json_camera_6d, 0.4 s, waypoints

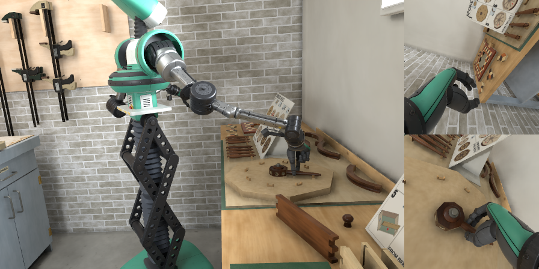R 354 138 1223, 9 97 23, 41 -24 88, 18, tips 14 30 124, 23 63 125, 6 63 125, -10 41 59, -22 40 55. L -58 -186 2035, 34 66 67, -94 28 20, 26, tips 15 -26 124, 24 -67 126, 7 -68 125, -10 -41 66, -21 -39 59. Base. Camera 1344, -7 -97 -23
{"right": {"position": [0.354, 0.138, 1.223], "rotation": [-0.908, -0.019, 0.419, 0.410, -0.245, 0.878], "gripper": 0.018, "thumb": [0.014, 0.030, 0.124], "index": [0.023, 0.063, 0.125], "middle": [0.006, 0.063, 0.125], "ring": [-0.010, 0.041, 0.059], "little": [-0.022, 0.040, 0.055]}, "left": {"position": [-0.058, -0.186, 2.035], "rotation": [0.051, 0.699, -0.713, -0.939, 0.276, 0.203], "gripper": 0.026, "thumb": [0.015, -0.026, 0.124], "index": [0.024, -0.067, 0.126], "middle": [0.007, -0.068, 0.125], "ring": [-0.010, -0.041, 0.066], "little": [-0.021, -0.039, 0.059]}, "base": [0.000, 0.000, 0.000]}

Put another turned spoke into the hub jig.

{"right": {"position": [0.344, 0.103, 1.235], "rotation": [-0.906, 0.021, 0.422, 0.393, -0.324, 0.860], "gripper": 0.026, "thumb": [0.015, 0.026, 0.124], "index": [0.023, 0.067, 0.125], "middle": [0.006, 0.067, 0.125], "ring": [-0.010, 0.041, 0.062], "little": [-0.021, 0.040, 0.057]}, "left": {"position": [-0.058, -0.186, 2.035], "rotation": [0.052, 0.699, -0.713, -0.939, 0.277, 0.203], "gripper": 0.026, "thumb": [0.015, -0.027, 0.124], "index": [0.024, -0.067, 0.126], "middle": [0.007, -0.068, 0.125], "ring": [-0.010, -0.041, 0.066], "little": [-0.021, -0.039, 0.059]}, "base": [0.000, 0.000, 0.000]}
